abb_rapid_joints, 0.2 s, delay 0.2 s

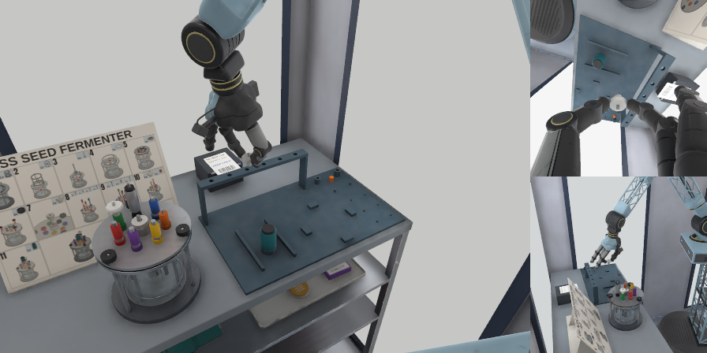R joints -10 33 20 106 -37 45 17, 688 219 265, 18 -19 -97, 80 59 3, 27, tips 0 -27 176, 30 100 175, 0 23 178, -30 100 175. Torso joints 647. Camera 2 285 690, 81 -12 -58, -16 -99 -1
MoveAbsJ [-9.6,32.5,20.1,106.2,-36.8,44.6,17.2], vmax, fine, tool0;
g_MoveTo 27.3;
Set_thumb [0.0,-27.3,175.9];
Set_index [30.3,100.0,174.5];
Set_middle [0.0,23.3,178.0];
Set_ring [-30.3,99.8,174.8];
Set_torso [646.8];

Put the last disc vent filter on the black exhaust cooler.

MoveAbsJ [-17.7,32.7,21.4,101.4,-34.4,51.2,22.7], vmax, fine, tool0;
g_MoveTo 12.7;
Set_thumb [0.0,-19.9,173.6];
Set_index [30.3,99.6,174.7];
Set_middle [0.0,12.0,173.7];
Set_ring [-30.3,99.5,174.9];
